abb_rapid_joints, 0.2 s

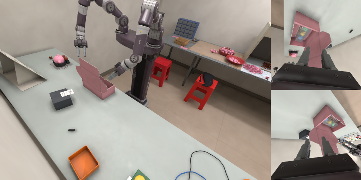R joints 24 50 0 114 -92 -44 27, 502 -219 221, 45 56 -69, -74 67 6, 40. L joints 15 51 -2 111 -91 -40 13, 531 165 219, 41 -55 -73, 89 40 20, 40. Torso joints 825. Base. Camera 1021 692 739, -63 -41 -66, -62 78 12
T_ROB_R: MoveAbsJ [24.5,49.5,0.4,113.9,-91.7,-44.3,27.4], vmax, fine, tool0;
T_ROB_R: g_MoveTo 40.3;
T_ROB_L: MoveAbsJ [14.8,51.3,-2.4,111.4,-90.6,-39.5,13.0], vmax, fine, tool0;
T_ROB_L: g_MoveTo 40.1;
Set_torso [825.1];
Set_base [0.0,0.0,0.0];

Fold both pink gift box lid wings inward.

T_ROB_R: MoveAbsJ [24.2,55.5,-2.4,104.8,-102.6,-50.2,33.3], vmax, fine, tool0;
T_ROB_L: MoveAbsJ [18.3,59.4,-6.4,99.5,-106.9,-49.6,28.5], vmax, fine, tool0;
Set_base [0.0,-0.2,0.0];
